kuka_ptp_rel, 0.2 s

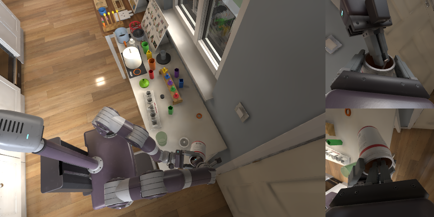R joints 7 16 38 78 -151 -52 -46, 488 -158 204, 5 38 -92, 35 -87 -34, 11. L joints -47 31 59 77 20 -84 126, 487 -155 207, 89 -45 9, -23 -61 -76, 82. Torso joints 721. Base. Camera 307 -255 1228, 9 42 -90, 95 -30 -5

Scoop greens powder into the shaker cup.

R: PTP_REL {A1 0.06, A2 -3.66, A3 0.99, A4 1.82, A5 -2.05, A6 1.92, A7 -8.73}
R: GRIP(0.1)
L: GRIP(72.2)
